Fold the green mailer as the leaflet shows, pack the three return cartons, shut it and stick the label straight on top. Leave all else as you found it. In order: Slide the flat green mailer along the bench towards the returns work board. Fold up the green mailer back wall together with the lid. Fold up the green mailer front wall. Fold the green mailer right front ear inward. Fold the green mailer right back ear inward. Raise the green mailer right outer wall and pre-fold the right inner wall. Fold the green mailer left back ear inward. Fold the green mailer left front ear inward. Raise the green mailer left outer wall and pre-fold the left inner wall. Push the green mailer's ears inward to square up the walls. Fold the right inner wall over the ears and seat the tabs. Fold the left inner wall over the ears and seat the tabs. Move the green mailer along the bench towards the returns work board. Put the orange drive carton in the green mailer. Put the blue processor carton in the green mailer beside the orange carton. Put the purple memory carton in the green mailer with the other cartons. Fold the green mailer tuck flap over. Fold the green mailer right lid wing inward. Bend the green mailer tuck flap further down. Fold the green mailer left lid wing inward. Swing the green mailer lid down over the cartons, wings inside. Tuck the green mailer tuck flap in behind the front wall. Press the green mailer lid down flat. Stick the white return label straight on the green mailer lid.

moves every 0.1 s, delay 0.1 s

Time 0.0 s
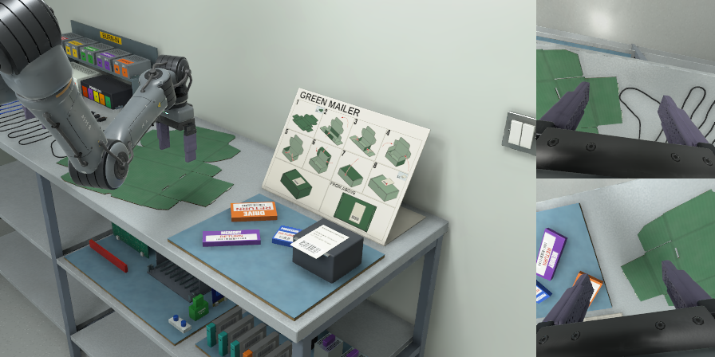C528 R444671605500600500428500570094e419635520 L331680676500600500429500570094e321643588

hold
R500498500 L500498500
R500493500e500493500 L500493500e500493500
R500487500e500486500 L500487500e500486500
R500481500e500481500 L500481500e500481500
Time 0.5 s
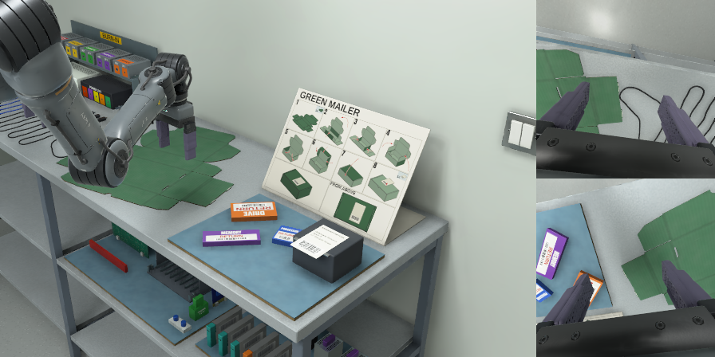C528 R444667605500600500428500570094e419632520 L331676676500600500429500570094e321640588

R500477500e500480501 L500477500e500480501
R500475500e500479501 L500475500e500480501
R500478500e500480501 L500477500e500480501
R500480500e500480500 L500480500e500480500
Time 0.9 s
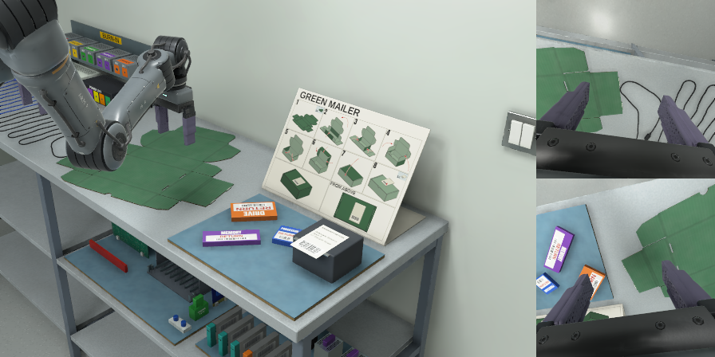C528 R444657604500600500428500570094e419623520 L331666676500600500429500570094e321631588

R500481500e500480500 L500481500e500480500
R500480500e500480500 L500480500e500480500
R500480500e500480500 L500480500e500480500
R500481500e500480500 L500481500e500480500
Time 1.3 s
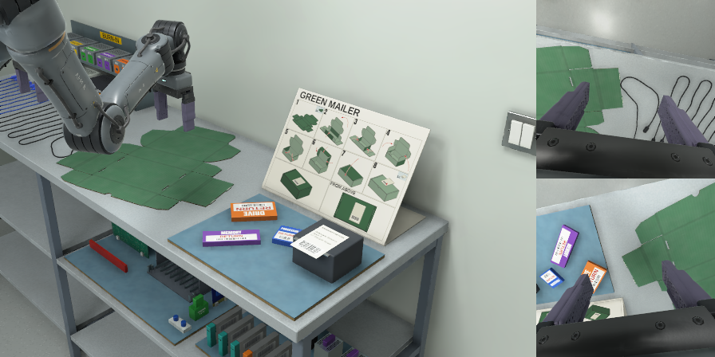C528 R444648604500600500428500570094e419614520 L331657676500600500429500570094e321622588

R500482500e500480500 L500482500e500480500
R500481500e500480500 L500481500e500480500
R500480500e500480500 L500480500e500480500
R500480500e500480500 L500480500e500480500
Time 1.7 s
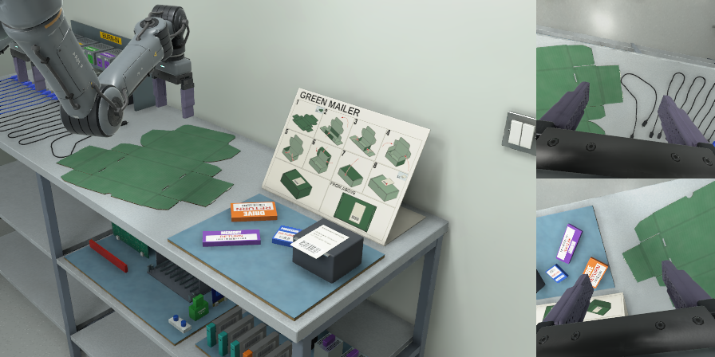C528 R444639604500600500428500570094e419605520 L331648676500600500429500570094e321613588

R500482500e500480500 L500483500e500480500
R500488500e500482499 L500488500e500481499
R500495500e500490499 L500494500e500489499
hold
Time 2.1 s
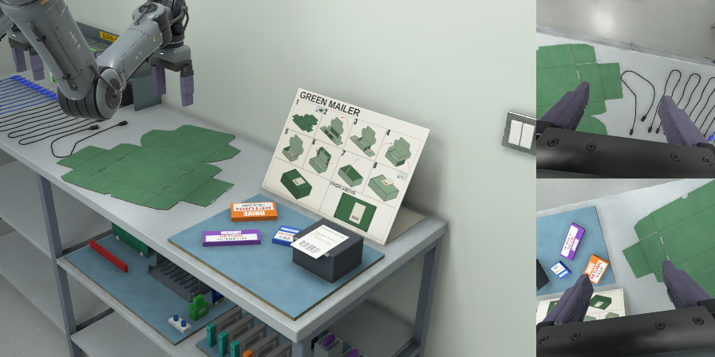C528 R444634605500600500428500570094e419598520 L331643676500600500429500570094e321606588

hold
hold
hold
L509506491
L519513481
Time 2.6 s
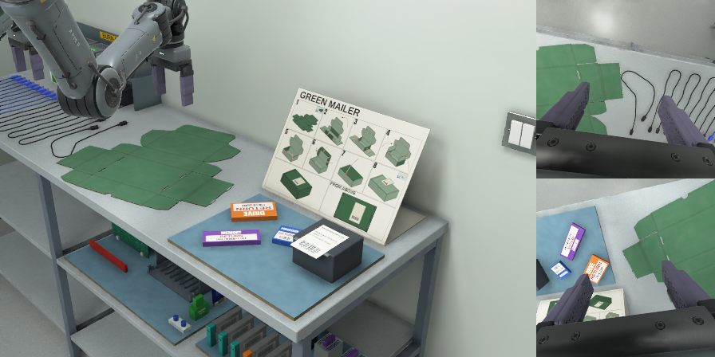C528 R444634605500600500428500570094e419598520 L332643676500600500428500570094e321606586

L527519473
L531520470
L533522468
L534523466
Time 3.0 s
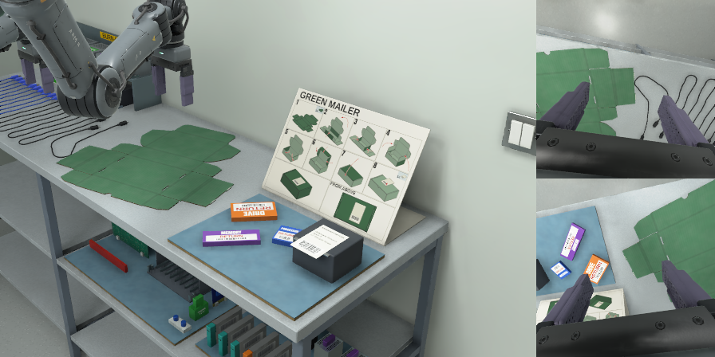C528 R444634605500600500428500570094e419598520 L344651663500600500429500570094e320608575

L533523467
L533522467
L534522467
L534522467
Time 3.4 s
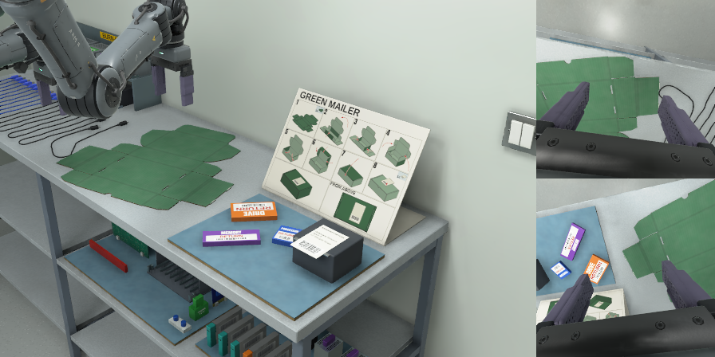C528 R444634605500600500428500570094e419598520 L358662647500600500428500570094e317609566

L533523468
L533523468
L533522467
L532521469
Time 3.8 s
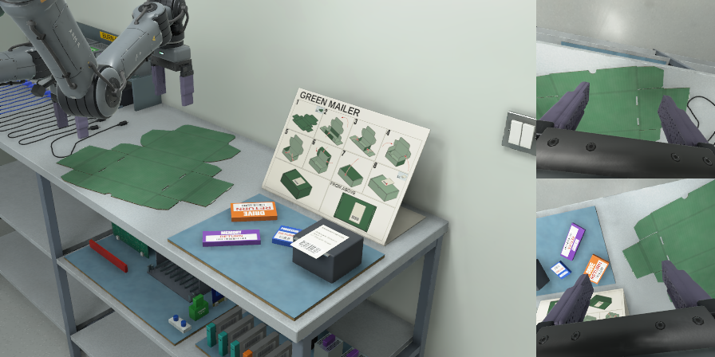C528 R444634605500600500428500570094e419598520 L372672632499600500428500570094e315609563

L526517475
L519512481
L510506490
L503502497
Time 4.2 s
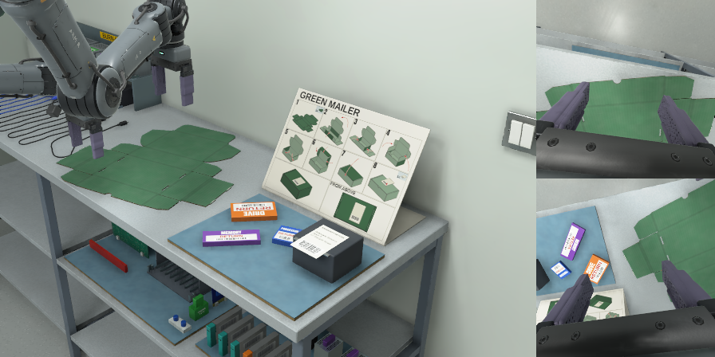C528 R444634605500600500428500570094e419598520 L382679622500600500429500570094e315609563

hold
L500500500
hold
hold
Re505500500
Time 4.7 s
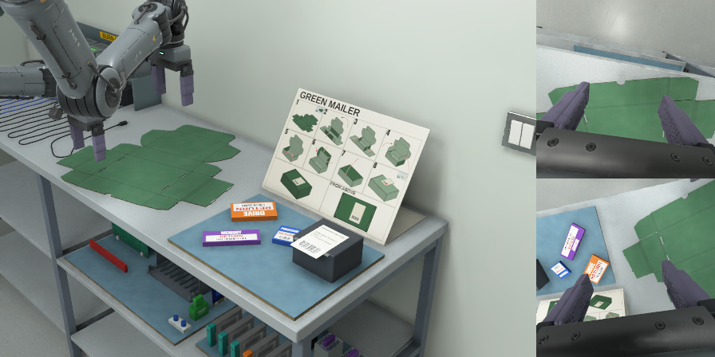C528 R444634605500600500428500570094e419598520 L383679622500600500429500570094e316609563

hold
Re507498500
hold
hold
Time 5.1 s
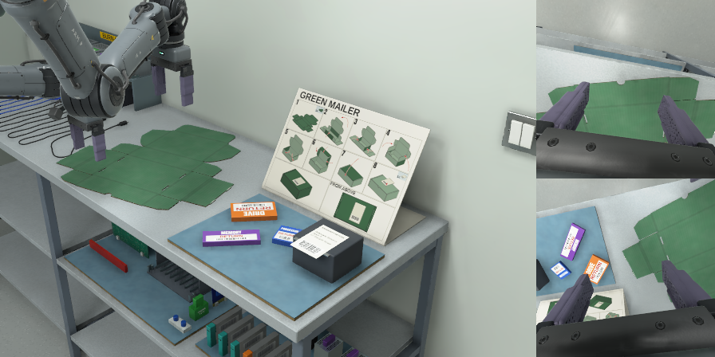C528 R444634605500600500428500570094e421597519 L383679622500600500429500570094e316609563

hold
hold
B501501500
B505506498
B511513497
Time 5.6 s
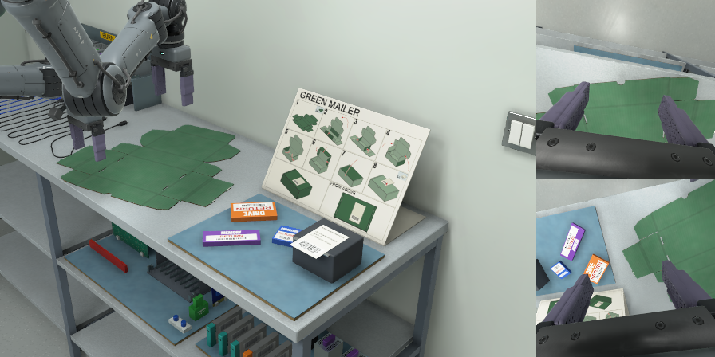C528 R444634605500600500428500570094e421598521 L383679622500600500429500570094e316609564

B517520495
B523525493
B528531492
B532536491
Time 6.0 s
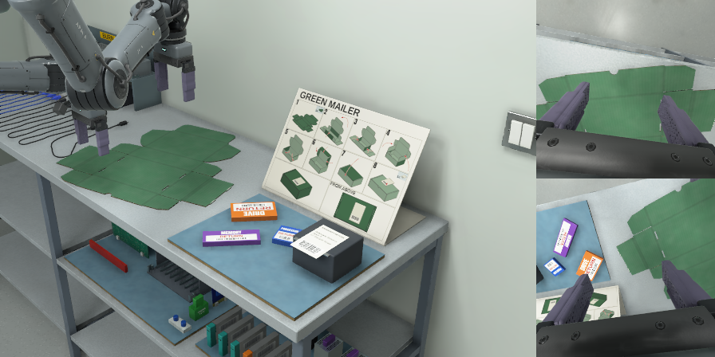C528 R444634616500600500430500571094e420598534 L384679634500600500430500571094e316609579

B535540490
B539544489
B542547488
B544549487
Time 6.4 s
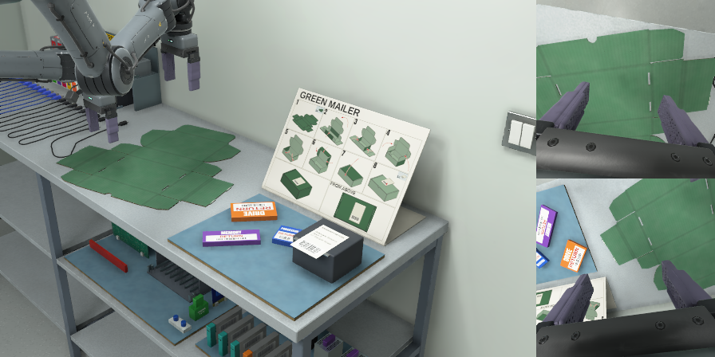C528 R446634637500600500432500573094e419598557 L386679658500600500432500574094e316609606

B545550487
B545550487
B545550487
B544549487
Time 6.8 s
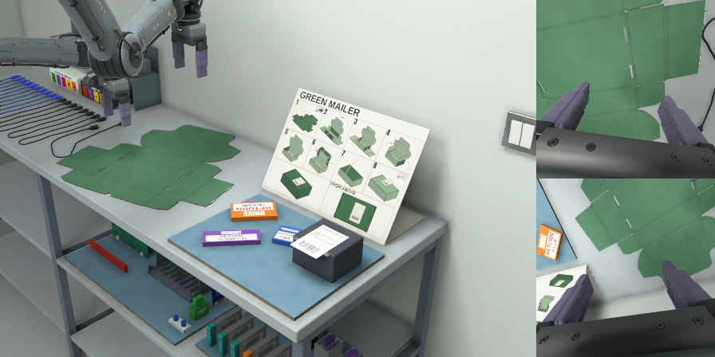C528 R449634664500600500435500576094e419598585 L390679687500600500435500576094e318609638

B543548487
B540545488
B536541490
B532536491
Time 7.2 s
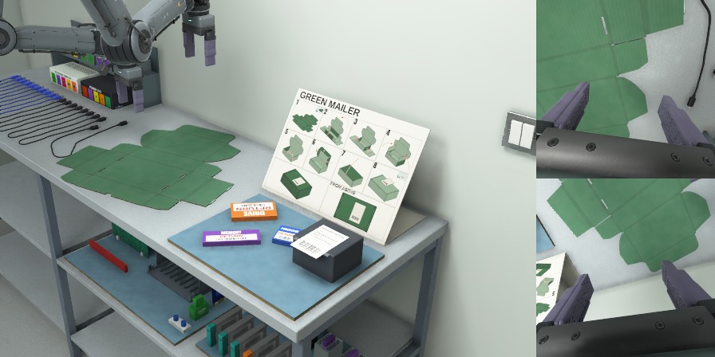C528 R453634688500600500438500578094e420598609 L395679713500600500438500579094e321609666

B528531492
B524526493
B518521494
B512515496
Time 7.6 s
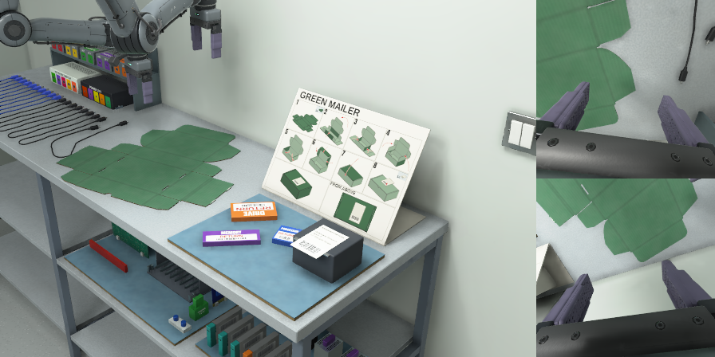C528 R456634704500600500440500580094e421597624 L398679730500600500440500580094e323609683

B507508498
hold
hold
hold
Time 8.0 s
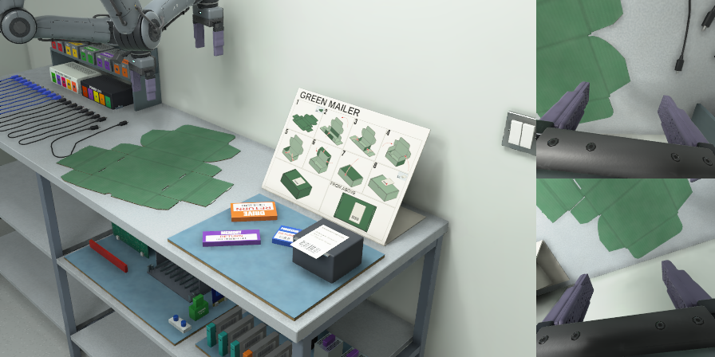C528 R457634707500600500440500580094e421597626 L399679734500600500441500580094e324609686

hold
hold
hold
hold
R502503498500500499500
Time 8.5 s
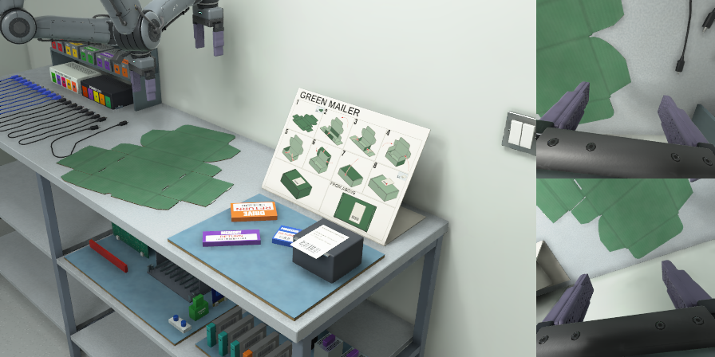C528 R456634707500600500440500580094e421598626 L399679733500600500441500580094e324609686

R507510493499501498500
R513520484499502495500
R519530475499502493500
R522538466499501491500e501513465
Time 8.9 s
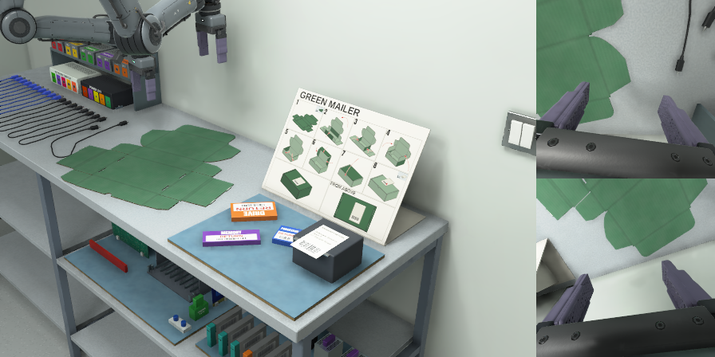C528 R462642700507600498442505582094e422600619 L399679733500600500441500580094e324609686

R523544459499500490500e500514456
R521549451500500490500
R517552445501498491500
R509552440501496493500e502505438
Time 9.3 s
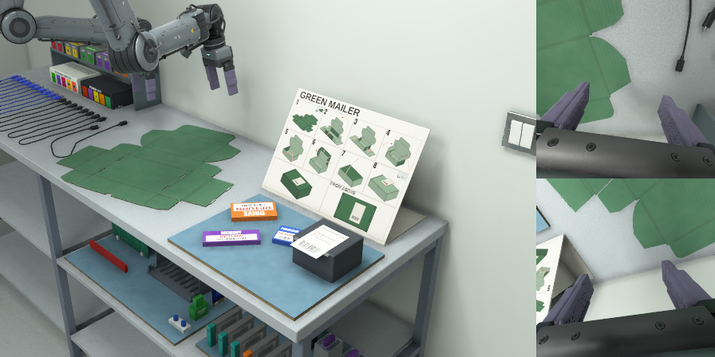C528 R470663679522598497443515581094e422606597 L399679733500600500441500580094e324609686

R499550435501495496500e504499435
R491546431502494500500e502494435
R481541431502493504500e500489438
R473535431501494507500e501485443
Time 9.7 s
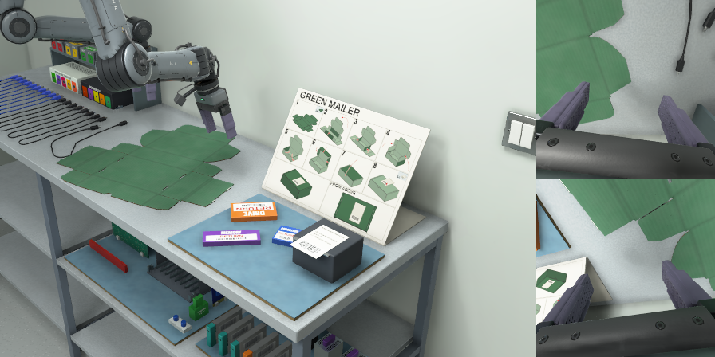C528 R465684649523597502436514576094e422603569 L399679733500600500441500580094e324609686

R468528433500495509500e502483449
R467521437499495510500e502482457
R468515443498496511500e502482465
R473509454498497510500e502484474
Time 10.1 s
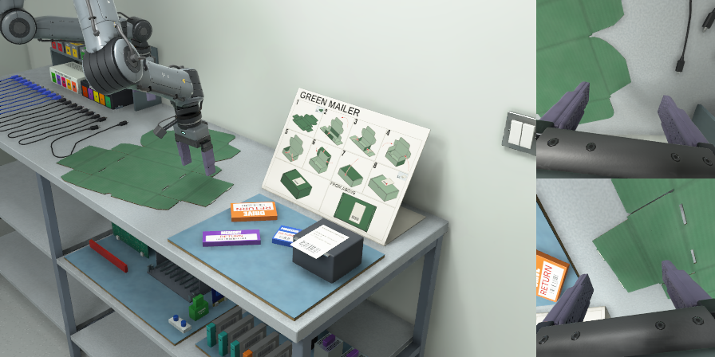C528 R450694621508600502429504571094e422595549 L399679733500600500441500580094e324609686

R480505466498498508500e502488482
R487503479498499505500e501493490
R494501490e501497496
hold
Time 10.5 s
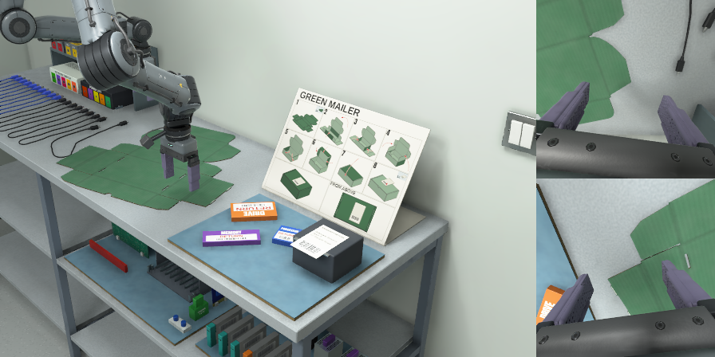C528 R443695611500600500428500569094e423591543 L399679733500600500441500580094e324609686

hold
hold
hold
R501514501500501500460 L503504503500505500460
R501527501500501501460 L507509506500510500460
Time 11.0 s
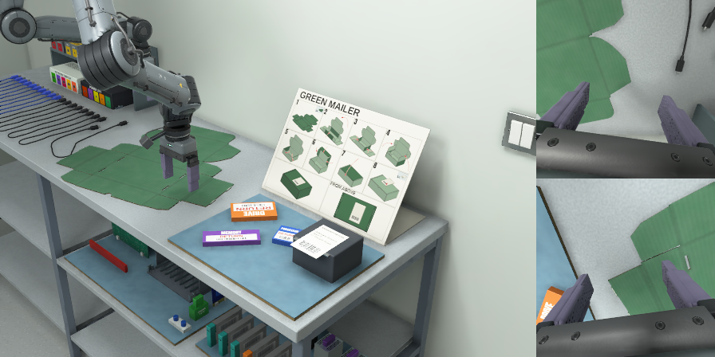C528 R444698611500600500428500570094e423592544 L399680734500600500443500582094e324609686

R500530501500500500460 L510513508500514500460
R501526500 L512515508500517500500
R500515499 L513516509500517500460
R500505500500500500460 L512516511500517500460
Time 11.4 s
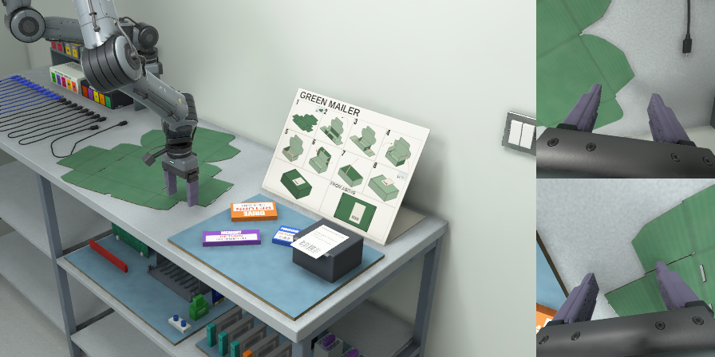C528 R443708611500600500428500570064e423595549 L404686737499600500464500593050e330609691

R500500500500500500460 L513516510500518499460
R500500500500500500460 L512516510500518499465
R500500499500500500465 L512516510500517500500
L512517510500517500500
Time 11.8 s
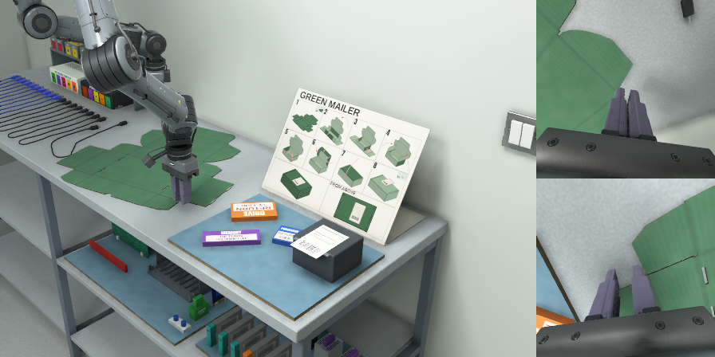C528 R444709611500600500428500570006e423595549 L410694742500600500491500600000e337608698

L512522510500517500500
L511527508500516500500
L508528506500511499500
L504525503500505499500
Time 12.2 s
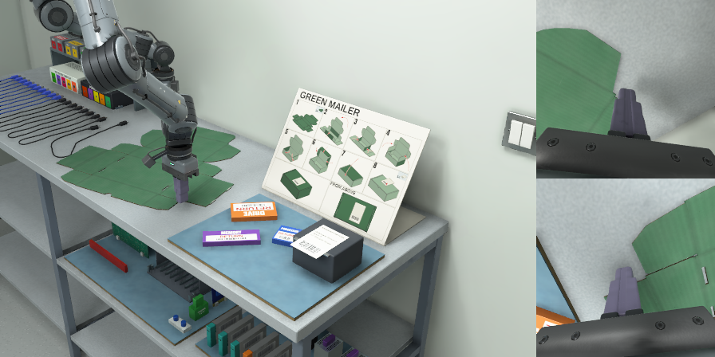C528 R444708611500600500428500570000e423595549 L415705745500600500513500599000e347604708

L500515500
hold
L500500500
hold
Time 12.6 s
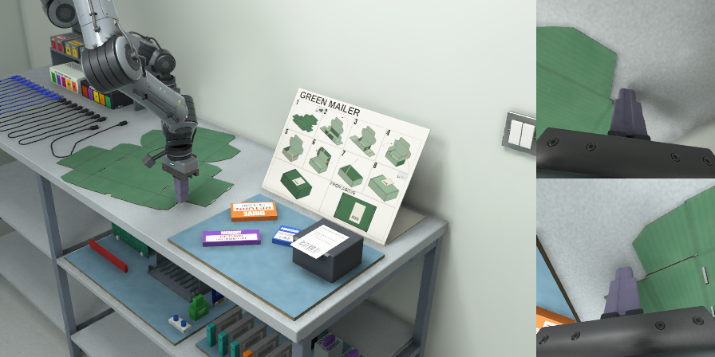C528 R444709611500600500428500570000e423595549 L415709745500600500514500599000e350603709

R500501501 L500501500
R499507502 L500506498
R498512503 L501512496
R498512504 L502512496
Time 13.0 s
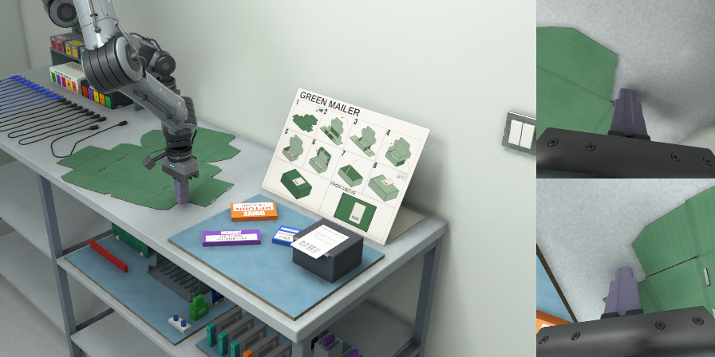C528 R443711612500600500428500570000e422596551 L415711744500600500514500599000e352602710

R499509503 L502508497
R498504504 L502504496
R497501504 L503501495500501500500
R494501497 L507501490500503500500
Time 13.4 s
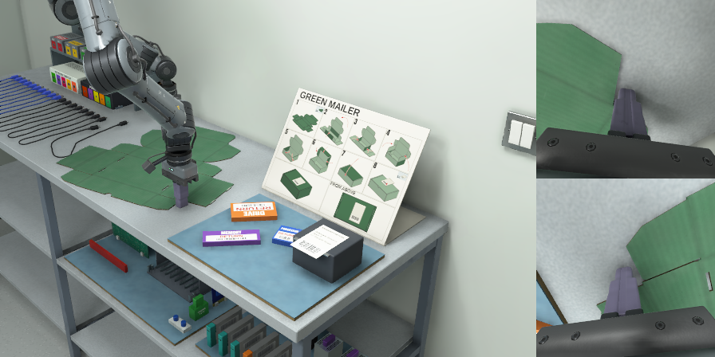C528 R443713613500600500428500570000e422597553 L416713743500600500515500599000e354601710

R489501487 L511501485500504500500
R484501475 L515501480500506500500
R481501470 L517501475500508500500
R478501468 L519501472500510500500
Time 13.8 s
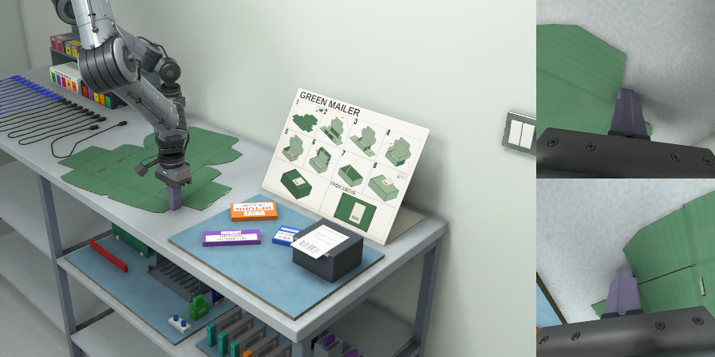C528 R437713606500600500428500570000e420594546 L422713736500600500524500597000e358600708

R477501468 L518501473500510500500
R476501472 L518501472499509499500
R475501473 L516501473499509500500
R479501478 L512501478500507500500
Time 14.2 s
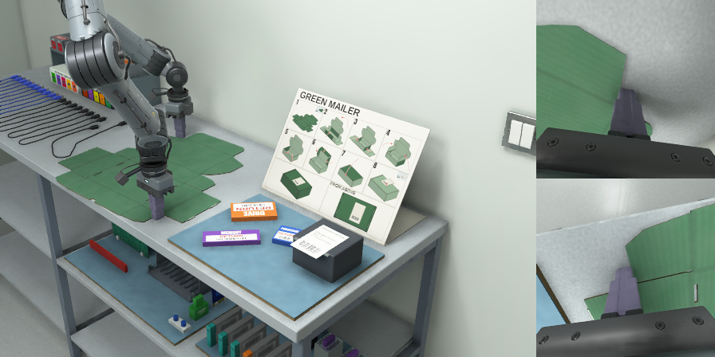C528 R426713594500600500428500570000e416589538 L429713724500600500538500593000e365598704

R486501484 L509501485500505499500
R492501492 L504501493
L501501497499501500500
hold
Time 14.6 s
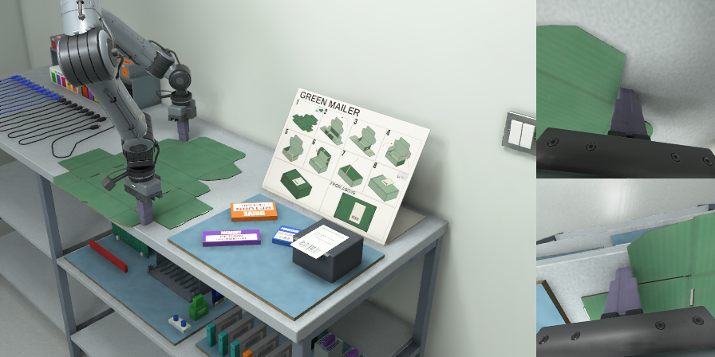C528 R423713591501600500428500570000e415587535 L431713720500600500542500591000e367597703

hold
R498501494 L500501502
R499498491 L499500506
R500488493e507491492 L498500508
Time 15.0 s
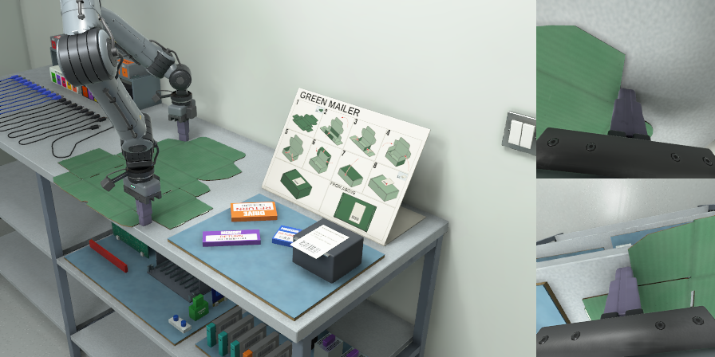C528 R422713588500600500428500570000e415587534 L431713721500600500542500591000e368596704

R500478503501500500540 L498500510501499500500
R493477516504500497540
R486481529507500494540 L499500502
R480488538509500492540
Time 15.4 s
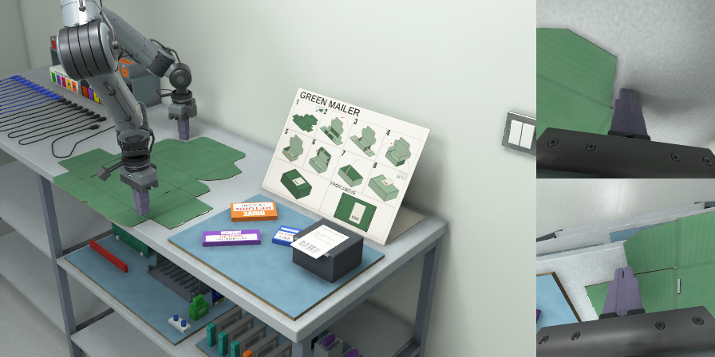C528 R419704595505600505428500570015e416583530 L431713723500600500542500591000e368596705

R479495543510500490540
R479497545511500490540
R479497545511500490540
R479497544511500490536
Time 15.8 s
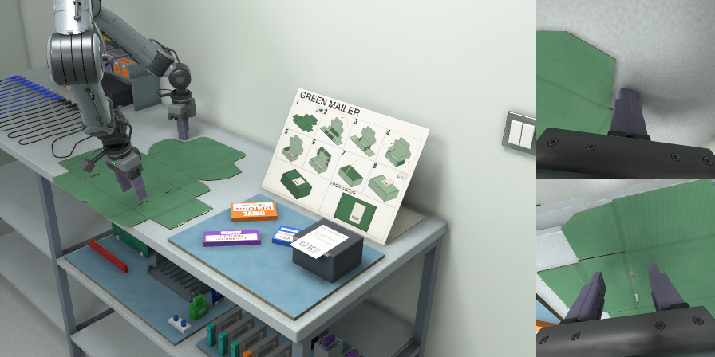C528 R410702614519596521428499569072e408590536 L431713723500600500542500591000e368596705

R477497545511500490500
R478497545511500490500e476520528
R479497544511500490500
R480499541511500490500
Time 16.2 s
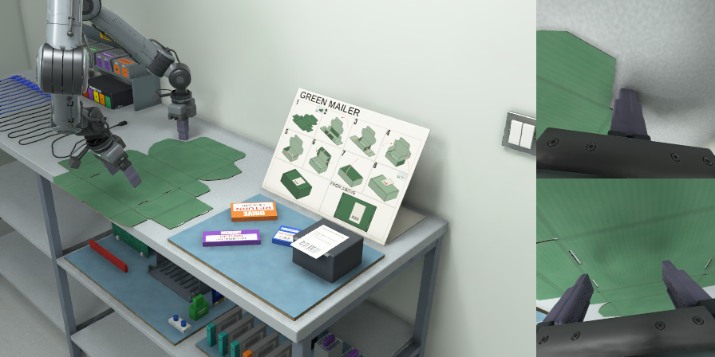C528 R401701634533587536428499569094e397598549 L431713723500600500542500591000e368596705

R480503537509500491500
R486510526506500494500
R493515515504500497500
R498511505
